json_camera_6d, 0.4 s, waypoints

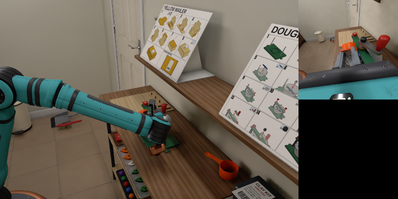R -18 71 1101, -23 -19 96, 95 -27 17, 18. Base. Camera 722, -2 -89 -45
{"arm": {"position": [-0.018, 0.071, 1.101], "rotation": [-0.224, -0.944, -0.242, 0.948, -0.268, 0.170], "gripper": 0.018}, "base": [0.000, 0.000, 0.000]}

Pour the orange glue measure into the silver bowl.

{"arm": {"position": [-0.018, 0.073, 1.101], "rotation": [-0.216, -0.938, -0.272, 0.949, -0.267, 0.167], "gripper": 0.000}, "base": [0.000, 0.000, 0.000]}
